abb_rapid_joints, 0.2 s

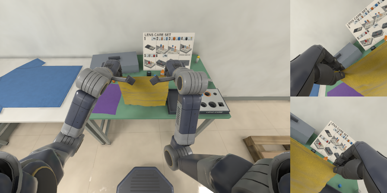R joints -31 32 17 119 -16 -87 -1, 531 -109 1127, 42 2 -91, 90 5 42, 0, tips 14 44 125, 22 53 127, 4 53 127, -12 49 121, -28 50 109. L joints 26 42 -47 120 5 -90 30, 530 127 1127, 42 -2 -91, -91 5 -42, 0, tips 15 -39 125, 22 -51 126, 4 -49 126, -12 -49 121, -27 -49 110. Torso joints 643. Base. Head 0 52. Camera 109 1 1498, 62 0 -79, 0 -100 0
T_ROB_R: MoveAbsJ [-30.8,32.4,16.7,119.1,-16.2,-87.0,-1.1], vmax, fine, tool0;
T_ROB_R: g_MoveTo 0.0;
T_ROB_R: Set_thumb [14.5,44.1,124.9];
T_ROB_R: Set_index [22.2,53.3,126.5];
T_ROB_R: Set_middle [4.0,52.8,126.9];
T_ROB_R: Set_ring [-12.0,49.3,120.5];
T_ROB_R: Set_little [-28.0,49.5,108.8];
T_ROB_L: MoveAbsJ [26.4,41.5,-47.3,120.1,5.5,-90.1,30.0], vmax, fine, tool0;
T_ROB_L: g_MoveTo 0.0;
T_ROB_L: Set_thumb [15.1,-39.0,125.2];
T_ROB_L: Set_index [21.9,-51.5,125.9];
T_ROB_L: Set_middle [4.1,-49.3,125.8];
T_ROB_L: Set_ring [-12.1,-48.9,120.8];
T_ROB_L: Set_little [-27.1,-48.7,109.5];
Set_torso [643.5];
Set_base [0.0,0.0,0.0];
Set_head [0.0,51.6];

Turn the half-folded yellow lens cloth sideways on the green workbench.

T_ROB_R: MoveAbsJ [-30.5,34.3,16.5,118.7,-16.5,-89.0,-1.8], vmax, fine, tool0;
T_ROB_R: Set_thumb [16.7,59.8,119.4];
T_ROB_R: Set_index [20.2,41.1,122.0];
T_ROB_R: Set_middle [4.6,45.8,123.9];
T_ROB_R: Set_ring [-12.0,49.4,120.5];
T_ROB_R: Set_little [-27.9,49.4,108.7];
T_ROB_L: MoveAbsJ [25.8,43.2,-46.2,119.6,6.8,-91.5,30.0], vmax, fine, tool0;
T_ROB_L: Set_thumb [16.2,-58.1,118.3];
T_ROB_L: Set_index [20.1,-39.9,121.4];
T_ROB_L: Set_middle [4.4,-45.2,123.7];
T_ROB_L: Set_ring [-12.1,-48.1,120.8];
T_ROB_L: Set_little [-27.5,-49.2,109.5];
Set_base [-0.1,0.0,0.0];
Set_head [0.1,51.5];
